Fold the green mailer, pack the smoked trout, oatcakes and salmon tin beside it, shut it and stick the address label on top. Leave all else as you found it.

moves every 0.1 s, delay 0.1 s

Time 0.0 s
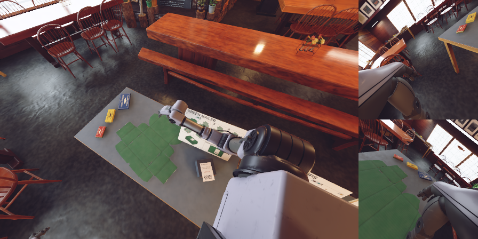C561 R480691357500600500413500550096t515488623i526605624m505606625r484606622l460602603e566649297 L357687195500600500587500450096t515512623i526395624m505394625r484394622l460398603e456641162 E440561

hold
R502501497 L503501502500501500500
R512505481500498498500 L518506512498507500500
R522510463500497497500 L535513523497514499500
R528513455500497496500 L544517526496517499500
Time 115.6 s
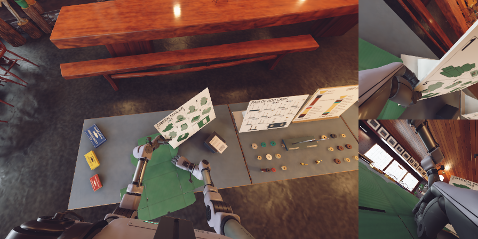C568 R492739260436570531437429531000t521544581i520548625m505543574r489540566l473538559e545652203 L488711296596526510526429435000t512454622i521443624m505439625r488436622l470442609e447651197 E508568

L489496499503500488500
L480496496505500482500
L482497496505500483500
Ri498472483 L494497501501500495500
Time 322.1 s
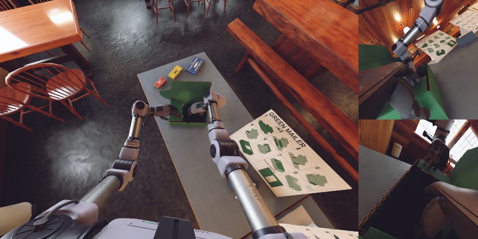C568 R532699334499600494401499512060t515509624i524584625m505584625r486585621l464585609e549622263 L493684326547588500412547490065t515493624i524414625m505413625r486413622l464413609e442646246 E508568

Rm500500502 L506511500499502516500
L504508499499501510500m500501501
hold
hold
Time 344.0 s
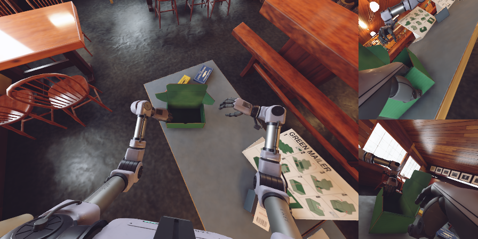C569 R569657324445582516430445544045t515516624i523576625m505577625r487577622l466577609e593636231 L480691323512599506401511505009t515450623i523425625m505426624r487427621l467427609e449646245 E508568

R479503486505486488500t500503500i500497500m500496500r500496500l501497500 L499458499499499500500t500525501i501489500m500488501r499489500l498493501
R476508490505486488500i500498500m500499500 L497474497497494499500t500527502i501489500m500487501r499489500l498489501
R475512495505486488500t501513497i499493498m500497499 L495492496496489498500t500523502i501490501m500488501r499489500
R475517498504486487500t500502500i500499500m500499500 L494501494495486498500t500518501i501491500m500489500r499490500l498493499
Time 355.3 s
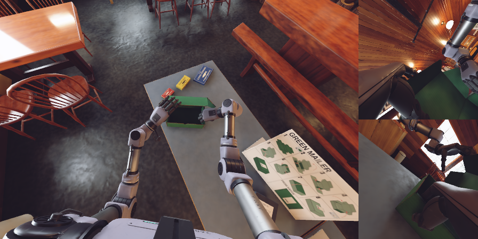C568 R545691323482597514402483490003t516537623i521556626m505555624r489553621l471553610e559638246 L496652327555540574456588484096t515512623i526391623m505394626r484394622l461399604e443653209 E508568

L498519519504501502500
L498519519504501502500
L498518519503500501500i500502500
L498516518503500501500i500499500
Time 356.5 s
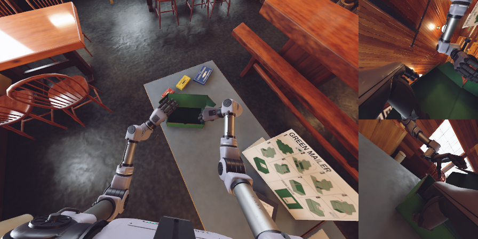C568 R545691323482597513402483490003t516537623i521556626m505555624r489553621l471553610e559638246 L492660329555534576453588494096t515512623i526398626m505394625r484394622l461399604e434652214 E508568

L496494482i501494497
L499498493i500496498
hold
hold
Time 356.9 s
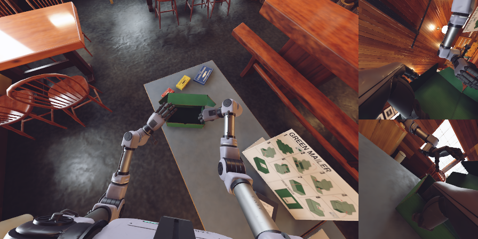C568 R545691323482597513402483490003t516537623i521556626m505555624r489553621l471553610e559638246 L490657322555534576453588494096t515512623i526397625m505394625r484394622l461399604e432651207 E508568

Li500497499
hold
hold
L499502498
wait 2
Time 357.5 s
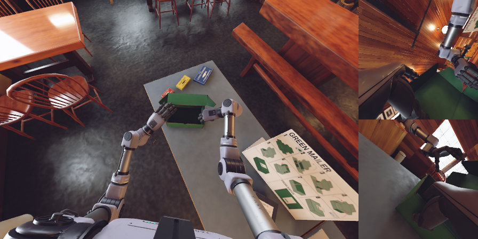C568 R545691323482597513402483490003t516537623i521556626m505555624r489553621l471553610e559638246 L490657322555534576453588494096t515512623i526396625m505394625r484393622l461399604e432651207 E508568

hold
hold
hold
hold
hold
hold
hold
hold
hold
Lr500501501
hold
Lr500502500
Lr500502500
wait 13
R500509495t504533483i498480491m500492496r500496498 L492499485
R500508495t501515495i499491497m500497499r500498499l500499500 L483497473
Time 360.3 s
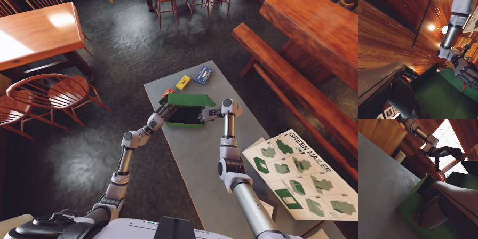C568 R545691323482597513402483490003t516537623i521556626m505555624r489553621l471553610e559638246 L490657321555534576453588494096t515512623i526396625m505394625r484394622l461399604e431651207 E508568

R500506495t500499500i500500499m500501500r500501500l500501500 L477493476501500498500
R500503496i500501500 L475488488503500497500r500499500
R500497497t500499500r500501500l500501500 L474486495503500497500
R500488498i500501500m500501500r500501500l500501500 L475487496502500496500
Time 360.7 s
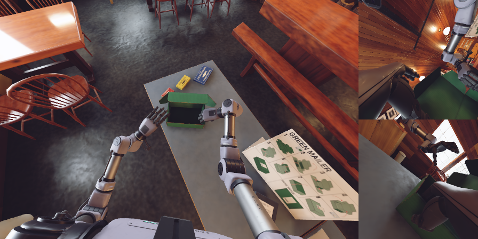C568 R545691323482598512402483490007t515535624i521558626m505556625r489554622l471554610e559638246 L480653313555531577455589496096t515512623i526396625m505394625r484394622l461399604e417647201 E508568

R500477500t500499500i500501500m500502500r500502500l499503500 L485492498
R500470501t500495500i501506500m500507500r499507500l499507500 L496497500
R502467500t500490500i501510499m500510500r499512500l497512500 L501500500
R503470498500501500500t500488500i501512499m500512500r499512500l497515499
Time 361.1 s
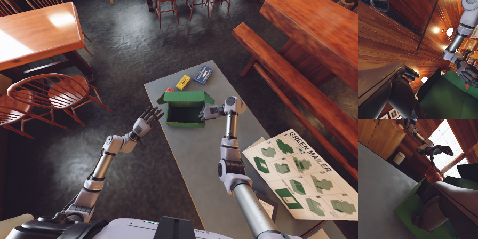C568 R545680322482598513402483491014t515532624i522561626m505560625r488559622l470558610e559638245 L475650312556529578458591497096t515512623i526396625m505394625r484394622l461399604e405642203 E508568

R517482490499507501500t500489500i501511499m500512500r499513500l498511500
R534492482498513501500t500490500i501510500m500511500r499511500l497512500
R545497480497516501500t500490500i501510500m500511500r499512500l498510500
R546497485497517501500t500489501i501510501m500511501r499512500l498511500
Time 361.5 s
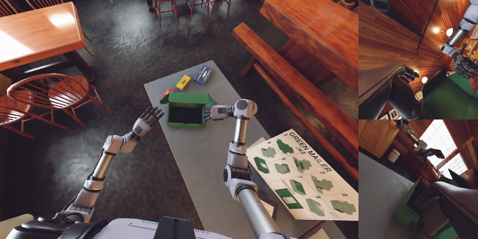C569 R555673317483598513402483504041t515519624i523575625m505575625r487574622l466574610e565641239 L475650312556529577458591497096t515512623i526396625m505394625r484394622l461399604e405642203 E508568

R545497491497516500500t500492500l498508500
R545498495497516500500
R544499500497516500500
R542501504496516500500
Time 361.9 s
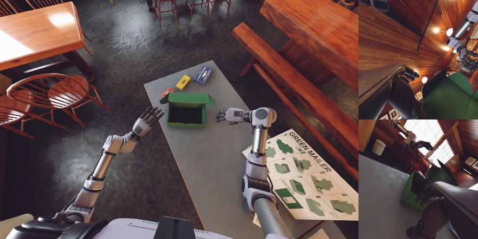C568 R575672314486598513406483529059t515510624i524583626m505584626r486584622l464584610e583642228 L475650312556529577458591497096t515512623i526396625m505394625r484394622l461399604e405642203 E508568

R539503508496517499500
R534506511497516498500
R530510515496516498500
R525514517496516498500
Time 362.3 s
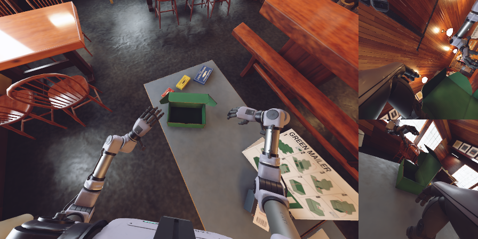C568 R590673317490599510414486549059t515509624i524583626m505584626r486584622l464584610e593638227 L475650312556529578458591497096t515512623i526396625m505394625r484394622l461399604e405642203 E508568

R519518520496516497500
R512523522496516496500
R505528526496516496500
R499529525497514496500
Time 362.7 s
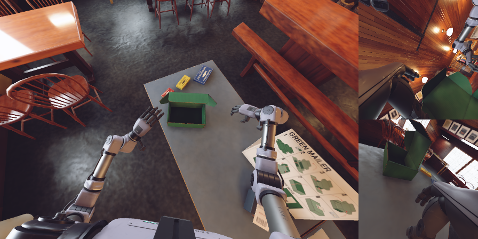C569 R600682326495600504431494572059t515509624i524584626m505584626r486584622l464584610e591636234 L475650312556529578458591497096t515512623i526396625m505394625r484394622l461399604e405643203 E508568

R497519515498509497500
R497508505
hold
hold
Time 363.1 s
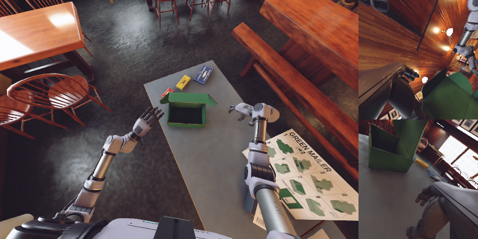C568 R599689332498600502439498579059t515509624i524584626m505584626r486584622l464584610e585635240 L475650312556529578458591497096t515512623i526396625m505394625r484394622l461399604e406643203 E508568

hold
hold
L500500501
L501499501
hold
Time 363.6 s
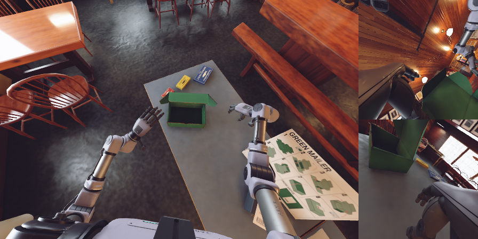C568 R599689332499600502439498579059t515509624i524584626m505584626r486584622l464584610e585635240 L475650312556529578458591497096t515512623i526396625m505394625r484394622l461399604e406643203 E508568

L500500500
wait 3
Rt500499500i500502499
Rt499490501i501513497m500506499r500502500
Rt500475498i503525494m500517497r499514498l499507498
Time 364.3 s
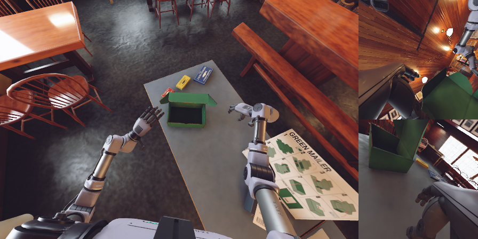C568 R599689332499600502439498579060t515509624i524584626m505584626r486584622l464584610e585635240 L475650313556529578458591497096t515512623i526396625m505394625r484394622l461399604e406643203 E508568

Rt500464490i504541483m500535489r497531492l496518493
Rt501464483i504537481m500541482r496541484l493533480
Rt501476485m500529485l493532477
Rt500488490m500514491
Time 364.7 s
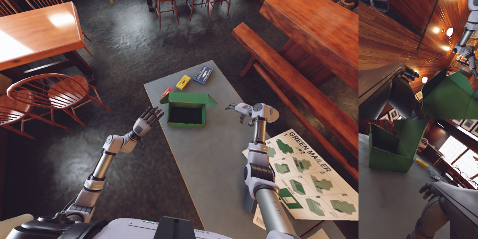C568 R599689332499600502439498579096t515474617i528623612m505616617r483613615l460602603e585635240 L475650313556529578458591497096t515512623i526396625m505394625r484394622l461399604e406643203 E508568

Rm500506495r499509493
Rm500504497l499504494
hold
hold
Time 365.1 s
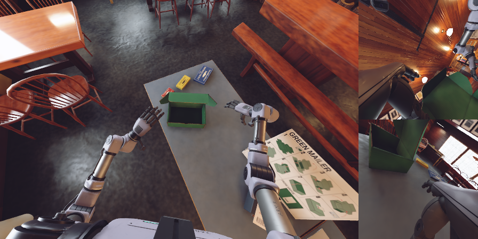C568 R599689332499600502439498579096t515463607i529632605m505632606r481632603l455623584e585635240 L475650313556529578458591497096t515512623i526396625m505394625r484394622l461399604e406643203 E508568

hold
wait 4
B501500501
B507498505
B517495513
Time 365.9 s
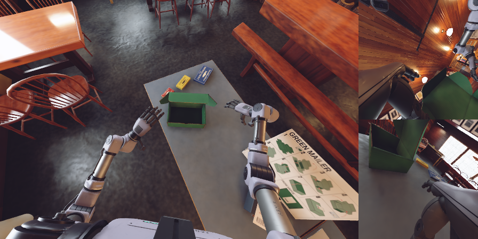C569 R599689332499600502439498579096t515462607i529632605m505633605r481633602l455625581e585635240 L475650312556529578458591497096t515512623i526396625m505394625r484394622l461399604e406643203 E508568

B528492522
L501499503501500500500 B539490530
B548488537
B556486543
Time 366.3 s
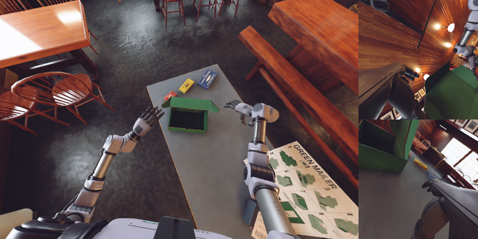C569 R599689332499600502439498579096t515462607i529632605m505633605r481633602l455625581e585635240 L475650312556528578458591497096t515512623i526396625m505394625r484394622l461399604e406643203 E508568

B560485547
B562485548
B562485548
B561485548
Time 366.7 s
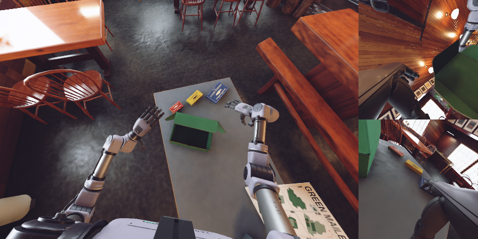C568 R599689332499600502439498579096t515462607i529632605m505633605r481633602l455625581e585635240 L475650313556528578458591498096t515512623i526396625m505394625r484394622l461399604e406643203 E508568

B558485545
B550487539
B543489534
B534491526
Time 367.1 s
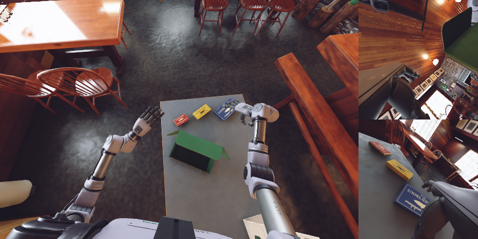C568 R599689332499600502439498579096t515462607i529632605m505633605r481633602l455625581e585635240 L475650313556528578458591498096t515512623i526396625m505394625r484394622l461399604e405643203 E508568

B523494518
B511497509
hold
hold
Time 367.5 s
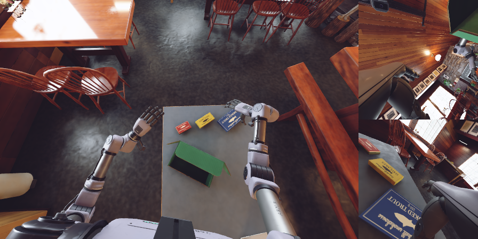C568 R599689332499600502439498579096t515462607i529632605m505633605r481633602l455625581e585635240 L475650313556528578458591498096t515512623i526396625m505394625r484394622l461399604e406643203 E508568

hold
hold
hold
hold
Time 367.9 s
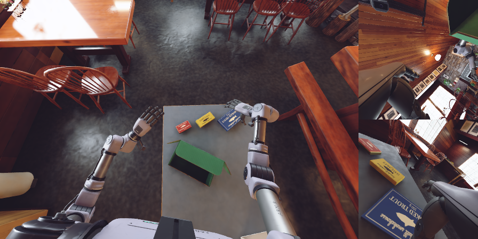C568 R599689332499600502439498579096t515462607i529632605m505633605r481633602l455625581e585635240 L475650312556528578458591498096t515512623i526396625m505394625r484394622l461399604e406643203 E508568

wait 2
E493499
E471495
E439488
E408482
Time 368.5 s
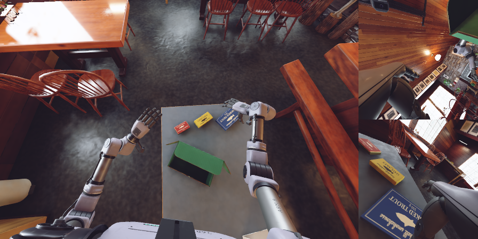C568 R593689337499600502434498575096t515462607i529632605m505633605r481633602l455625581e584636245 L470650310551528581458591495096t515512623i526396625m505394625r484394622l461399604e408643197 E504568

E389478
E385477
E402481
E434487
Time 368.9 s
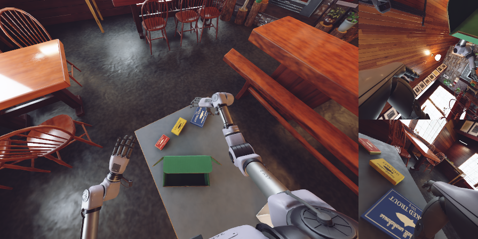C563 R537690365498600501407498537096t515462607i529632605m505633605r481633602l455625581e571637278 L440651285509528595465591477096t515512623i526396625m505394625r484394622l461399604e435644156 E478562

hold
hold
hold
hold
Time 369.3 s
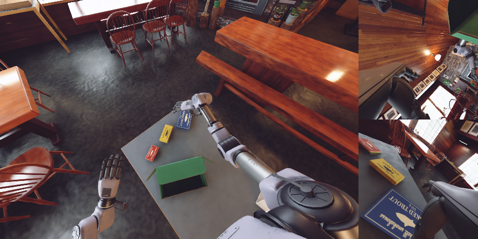C561 R515691368498600501402498521096t515462607i529632605m505633605r481633602l455625581e563638288 L432652273493528596469591471096t515512623i526396625m505394625r484394622l461399604e449645145 E468561

hold
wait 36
R499507499t500501501i500497503m500497503r500497503l500498503
R499513498t500505503i499493506m500494506r501493506l501495507
R499514498t500507507i499490509m500491509r501490509l502493509
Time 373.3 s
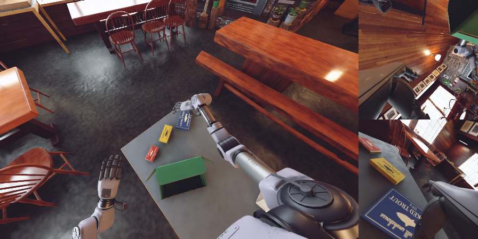C561 R514693368498600500402498521096t515463607i529631606m505632607r481632603l455624582e562638288 L432652273493528596469591471096t515512623i526396625m505394625r484394622l461399604e450645145 E468561

R500512499t500511509i499489509m500489509r501489509l502492509
R500511500t500511508i499490508m500489508r501490508l502492508
R500511500t500510506i500495503m500496502r501494504l501494506
R500511500t500498499i500499501m500499501r500499501l500501500
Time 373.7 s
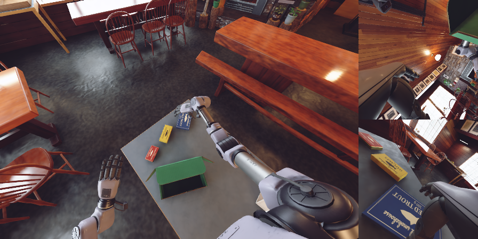C561 R514698367498600501402498521096t515474616i527618617m505620617r483619614l457615593e561638288 L432652273493528596469591471096t515512623i526396625m505394625r484394622l461399604e450645145 E468561

R500510500t500499499i500498501m500498501r500498501l500500501
R500506500t500499499m500497502r500499501l500498502
hold
hold
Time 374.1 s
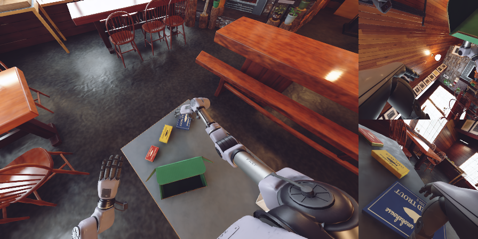C561 R514702367498600501402498521096t515475618i527616618m505617618r483617615l458613596e560637289 L432652273493528596469591471096t515512623i526396625m505394625r484394622l461399604e450645145 E468561

Rt500503502i500497502m500498501
Rt499516506i499490504m500494502
Rt500501500i500501500m500501500
Rt500497498m500502500
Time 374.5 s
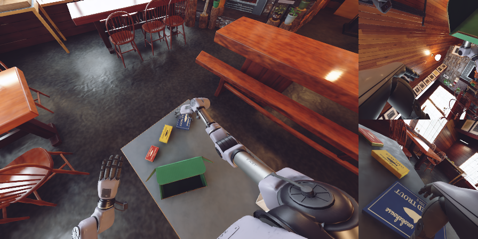C561 R514702367498600501402498521096t515484621i526610621m505614620r483617615l458612596e560637289 L432652273493528596469591471096t515512623i526396625m505394625r484394622l461399604e450645145 E468561

hold
Ri500502499
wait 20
Ri500498501m500497501r500498501l500498501
Rt500504501i499494503m500494503r501494503l501495503
Rl501495503
